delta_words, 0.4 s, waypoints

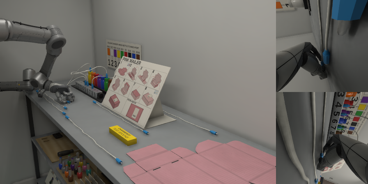R -409 505 1545, 54 50 -68, 79 -1 62, 7, tips 17 34 121, 19 66 122, 7 47 78, -11 44 69. L -717 505 1964, -50 50 71, -81 1 -58, 10, tips 17 -32 122, 18 -70 124, 7 -47 80, -11 -43 71. Base. Camera 1361, 0 28 96, 100 1 0

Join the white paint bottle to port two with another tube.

R down 4 away 1 tipaway 0 close 7t504532487i505472485m500500496r500500495 L left 1 down 5 tipnear 1 close 10t501495500i501506500m500500500r500500499 B500500500
